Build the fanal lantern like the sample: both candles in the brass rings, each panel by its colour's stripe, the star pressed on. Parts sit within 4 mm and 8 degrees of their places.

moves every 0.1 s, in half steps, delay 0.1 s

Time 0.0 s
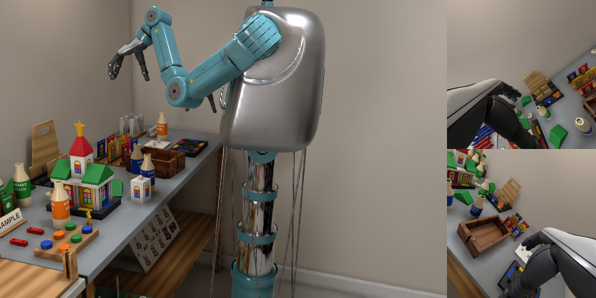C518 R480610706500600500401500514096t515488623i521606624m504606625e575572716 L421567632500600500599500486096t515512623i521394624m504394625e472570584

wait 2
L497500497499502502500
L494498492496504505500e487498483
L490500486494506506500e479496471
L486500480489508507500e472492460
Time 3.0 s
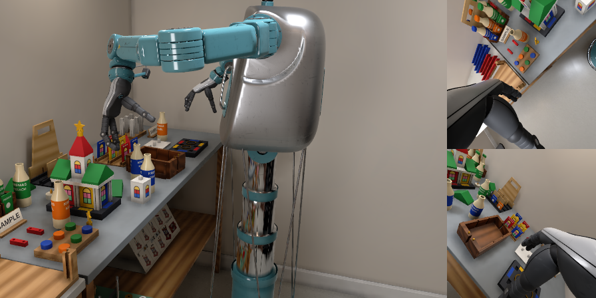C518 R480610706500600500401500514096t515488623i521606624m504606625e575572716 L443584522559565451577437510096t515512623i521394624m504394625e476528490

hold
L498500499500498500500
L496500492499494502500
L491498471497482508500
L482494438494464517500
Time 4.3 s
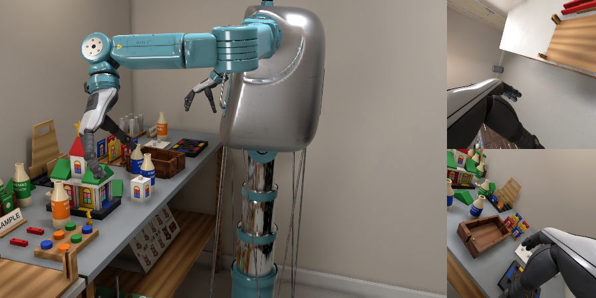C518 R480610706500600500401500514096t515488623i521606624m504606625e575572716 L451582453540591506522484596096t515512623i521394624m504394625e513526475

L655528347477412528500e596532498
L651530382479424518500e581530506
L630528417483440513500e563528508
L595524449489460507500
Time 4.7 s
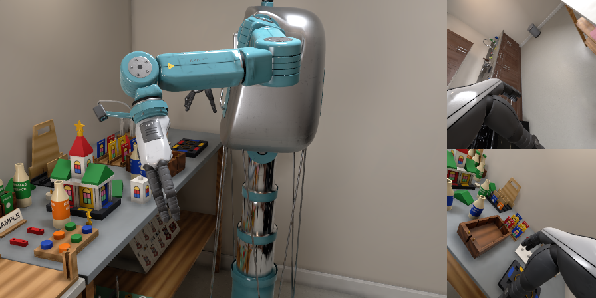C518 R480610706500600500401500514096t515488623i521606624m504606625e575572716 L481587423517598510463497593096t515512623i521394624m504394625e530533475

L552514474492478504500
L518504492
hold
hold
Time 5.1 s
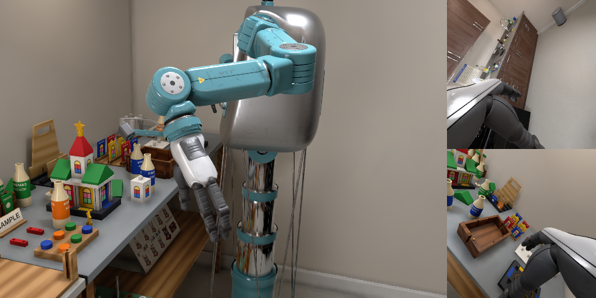C518 R480610706500600500401500514096t515488623i521606624m504606625e575572716 L491590418513599508450500587096t515512623i521394624m504394625e533534476

R511504498
R524510494
R543522486
R541522487
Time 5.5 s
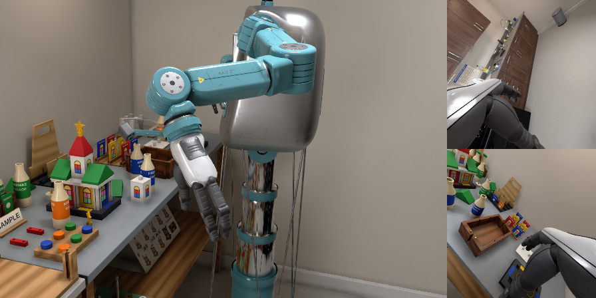C518 R483612705500600500401500514096t515488623i521606624m504606625e580571712 L491590418513599508450500587096t515512623i521394624m504394625e533534476

R523510495
R504502499
hold
hold
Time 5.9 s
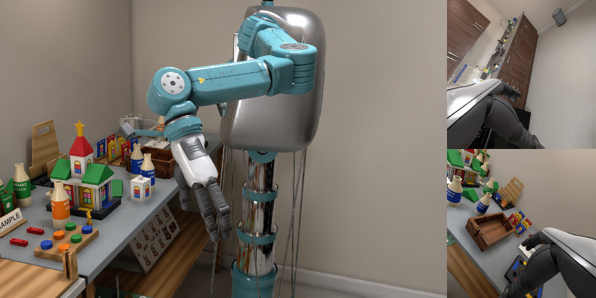C518 R488614704500600500401500514096t515488623i521606624m504606625e584570710 L491590418513599508450500587096t515512623i521394624m504394625e533534476

hold
B502498495
B505493486
B508488475
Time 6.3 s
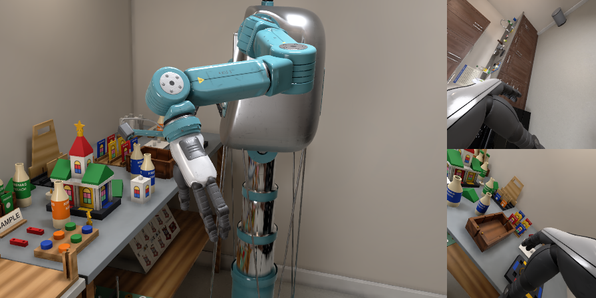C518 R488614704500600500401500515096t515488623i521606624m504606625e584570710 L490590418513599508451500587096t515512623i521394624m504394625e532534476

B511483465
B514479457
B516475449
B518472442
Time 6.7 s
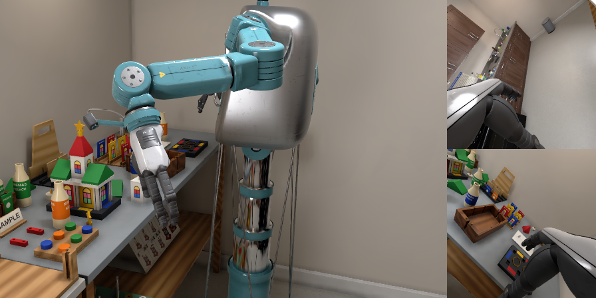C518 R494614716500600500403500525096t515488623i521606624m504606625e590570712 L467590432514599506460500592096t515512623i521394624m504394625e515534485

B520469435
B522466430
B523464427
B523463425
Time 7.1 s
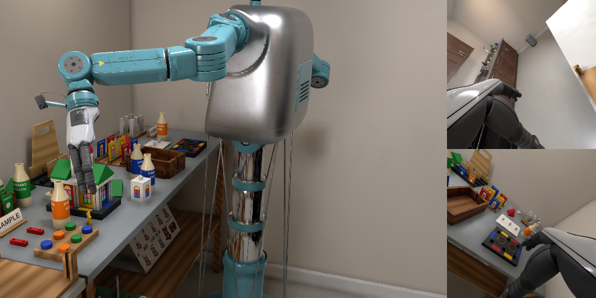C518 R510614738500600500410500543096t515488623i521606624m504606625e604570715 L426590464515599503479500598096t515512623i521394624m504394625e485534507

L502500501 B523462423
B523462423
B523463424
B522465427
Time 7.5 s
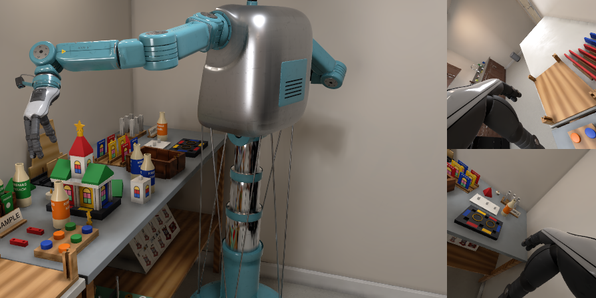C518 R538614762500600500425500566096t515488623i521606624m504606625e624570714 L384590520515599499506500600096t515512623i521394624m504394625e449534550

B521467431
B520470437
B518473443
B515476451
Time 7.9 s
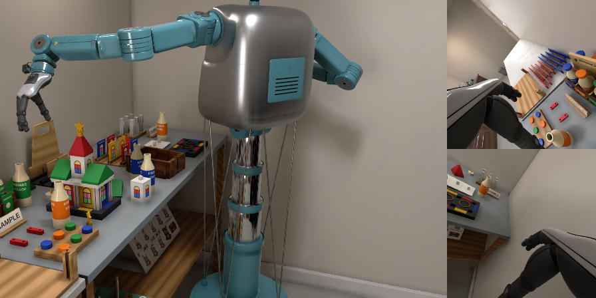C518 R561614773500600500438500579096t515488623i521606624m504606625e634570711 L365590565515599496524500597096t515512623i521394624m504394625e435534577

B513480459
B511485468
B508489477
B504494487
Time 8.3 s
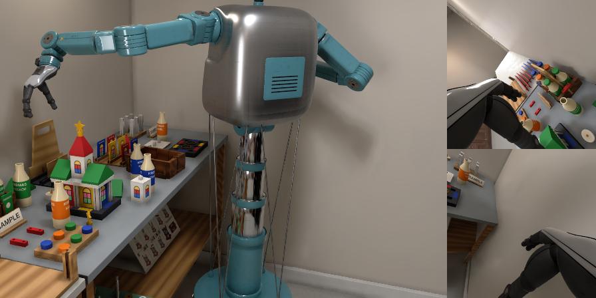C518 R578614778500600500449500586096t515488623i521606624m504606625e642570707 L356590598514599494537500593096t515512623i521394624m504394625e428534600

hold
hold
hold
hold
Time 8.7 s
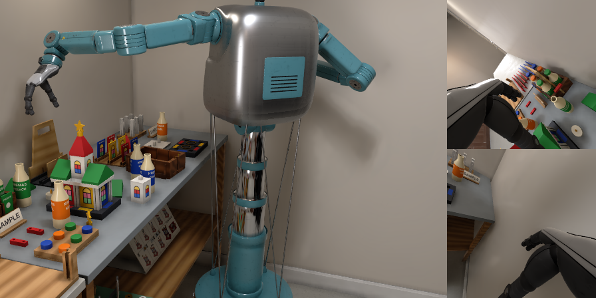C518 R581614779500600500451500587096t515488623i521606624m504606625e644570706 L355590603514599494539500592096t515512623i521394624m504394625e427534604

hold
hold
hold
hold
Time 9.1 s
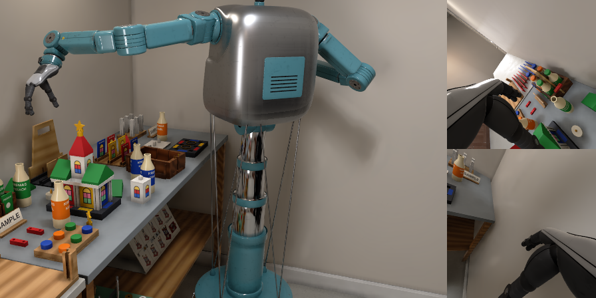C518 R581614779500600500451500587096t515488623i521606624m504606625e644570706 L355590604514599494539500592096t515512623i521394624m504394625e427534604

hold
hold
R500504500 L500504500
R500514500e496516499 L500514500e497496501
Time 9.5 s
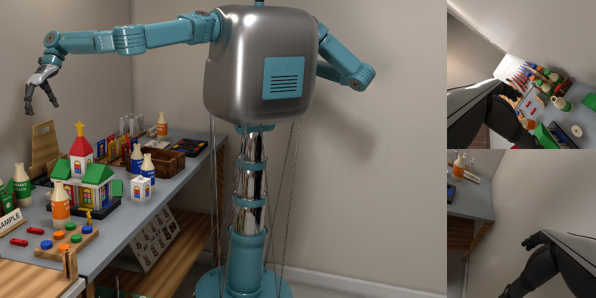C518 R581614779500600500451500587096t515488623i521606624m504606625e644570706 L355590604514599494539500592096t515512623i521394624m504394625e427534605

R500526500e493532495 L500524500e496500501
R500536500e490546492 L500534500e497512501
R499544502e488550492 L500542500e497520503
R499554502e489550494 L500552500e494520506
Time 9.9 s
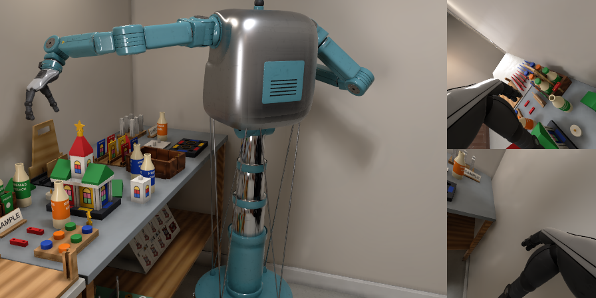C518 R581619779500600500451500587096t515488623i521606624m504606625e642576705 L355595604514599494539500592096t515512623i521394624m504394625e426534605

R500554500498500499500e494546498 L499552502e495524507
R502552501e497542501 L500548500e496528505
R502548501498500499500e499540504 L500544500e496530505
R500548500498500499500e499542504 L500542500e498532506
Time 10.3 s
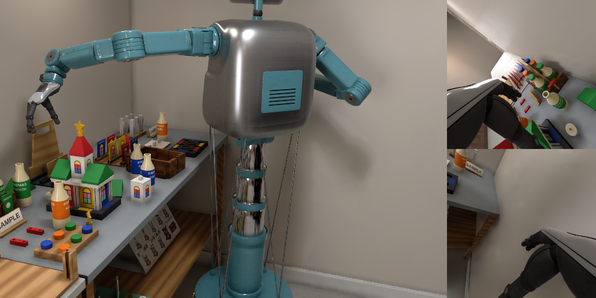C518 R581631779500600499451501587096t515488623i521606624m504606625e641586704 L355606604514599494539500592096t515512623i521394624m504394625e425540606

R500546500498500499500e499542504 L500542500e498534506
R500548500498500499500e499542504 L500544500e498534506
R500548500496500499500e498542506 L500544500e498534506
R498548499e498540506 L500544500e498532506
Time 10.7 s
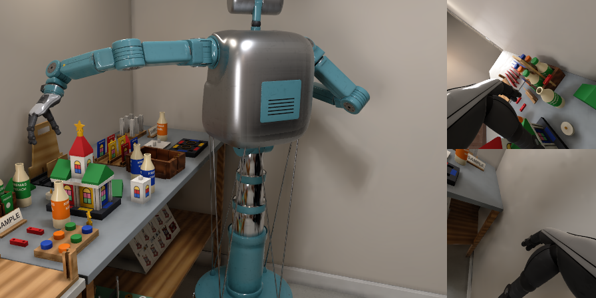C518 R581641779501600498452502587096t515488623i521606624m504606625e641595705 L355615604514599494539500592096t515512623i521394624m504394625e425547607

R500548500499500497500e499540504 L500542500e497530508
R500548500499500497500e499540504 L500542500e497532508
R500550500496500499500e496542505 L500544500e497532508
R500548500e498540506 L500542500e497530508
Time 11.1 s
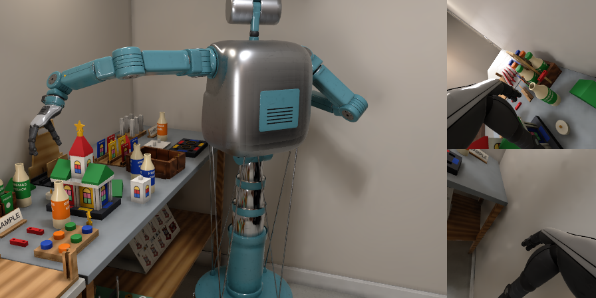C518 R581653779502600496452505587096t515488623i521606624m504606625e640606706 L355626604514599494539500592096t515512623i521394624m504394625e424555609

R500550500498500499500e498540506 L500542500e497530508
R500552500499500497500e498540506 L501544498e497532509
R500552500497500497500e496542505 L500546500e496530511
R500544500496500499500e498538506 L500540500e496526511
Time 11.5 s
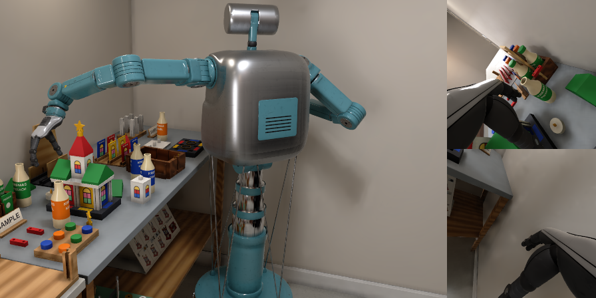C518 R581662779503600494452507587096t515488623i521606624m504606625e640613707 L355634604514599494539500592096t515512623i521394624m504394625e424560610

R500534500e500534506 L500530500e499522508
R500522500498500499500e501522504 L500518500e499510508
R500510500 Le498498506
L501502498
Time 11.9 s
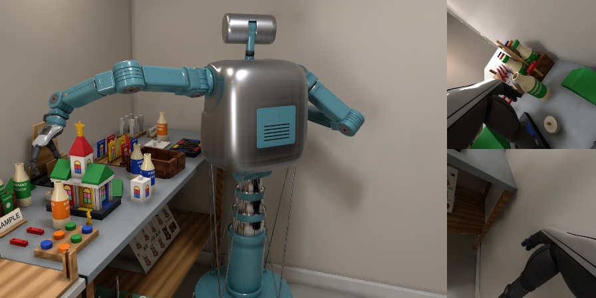C518 R581670779504600492452509587096t515488623i521606624m504606625e640620708 L355641604514599494539500592096t515512623i521394624m504394625e423564612

hold
hold
hold
L497508509t500498501i500502501m500503500
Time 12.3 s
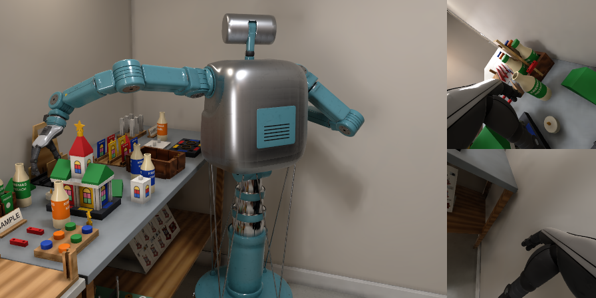C518 R581670779504600492452509587096t515488623i521606624m504606625e640620708 L355641604514599494539500592096t515512623i521394624m504394625e423564612

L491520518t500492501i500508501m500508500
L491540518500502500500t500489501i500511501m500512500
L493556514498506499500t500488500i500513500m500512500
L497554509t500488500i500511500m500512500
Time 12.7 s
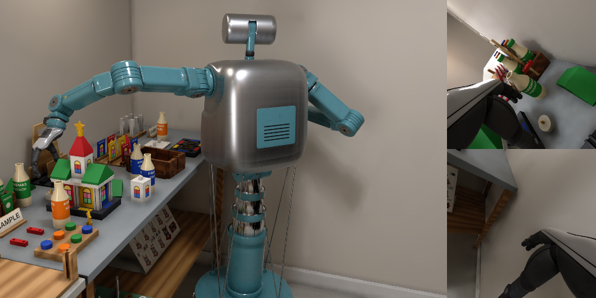C518 R581670779504600492452509587096t515488623i521606624m504606625e640620708 L354645606514599494540500592088t515505624i521402626m504401625e421566614

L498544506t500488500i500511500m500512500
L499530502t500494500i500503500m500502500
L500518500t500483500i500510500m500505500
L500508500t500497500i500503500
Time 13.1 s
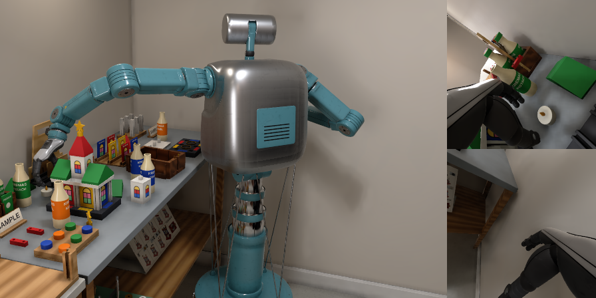C518 R581670779504600492452509587096t515488623i521606624m504606625e640620708 L353655608514599493541500591062t515491624i521415625m504413625e417569618

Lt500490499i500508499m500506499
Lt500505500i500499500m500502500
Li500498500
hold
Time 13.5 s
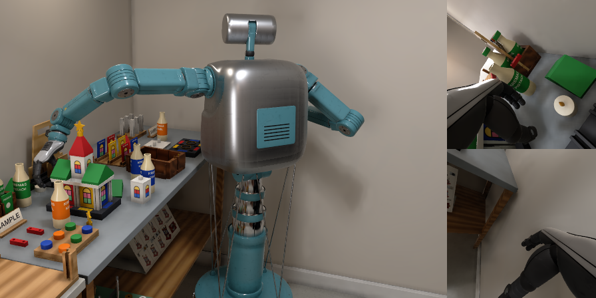C518 R581670779504600492452509587096t515488623i521606624m504606625e640620708 L353656608514599493541500591051t515485624i521420625m504418625e417569618

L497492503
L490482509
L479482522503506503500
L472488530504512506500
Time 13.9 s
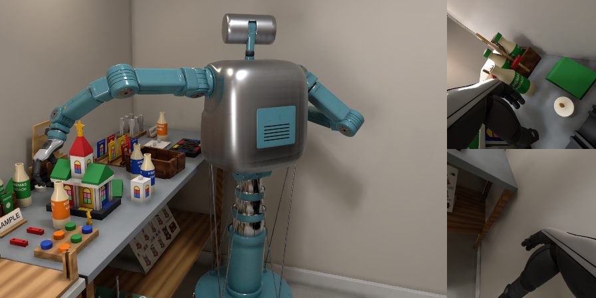C518 R581670779504600492452509587096t515488623i521606624m504606625e640620708 L352654608514599493542500591056t515489624i521418625m504418625e417569618

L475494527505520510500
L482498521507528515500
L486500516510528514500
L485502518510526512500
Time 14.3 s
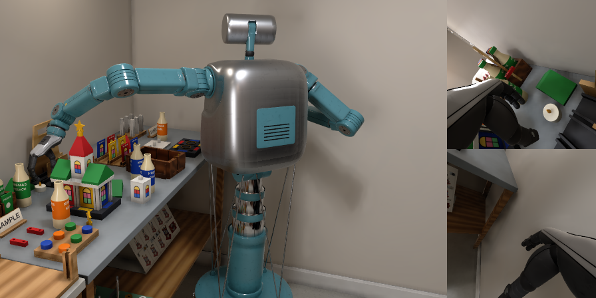C518 R581670779504600492452509587096t515488623i521606624m504606625e640620708 L346652615505600497556500583056t515489624i521418625m504418625e419567616

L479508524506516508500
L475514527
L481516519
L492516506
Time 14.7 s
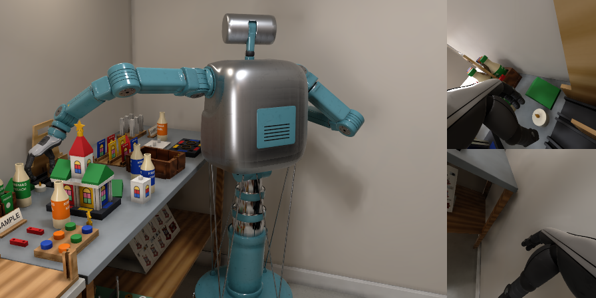C518 R581670779504600492452509587096t515488623i521606624m504606625e640620708 L342654619500600500564500577056t515489624i521418625m504418625e418568617

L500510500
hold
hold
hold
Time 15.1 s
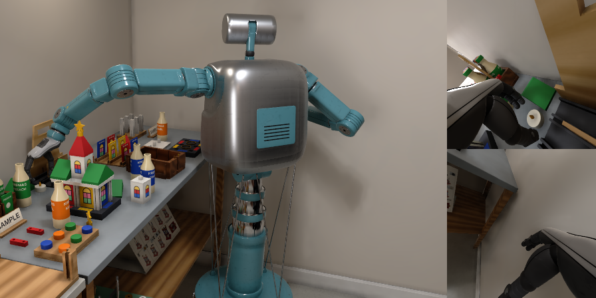C518 R581670779504600492452509587096t515488623i521606624m504606625e640620708 L341656620500600500564500577056t515489624i521418625m504418625e417569618

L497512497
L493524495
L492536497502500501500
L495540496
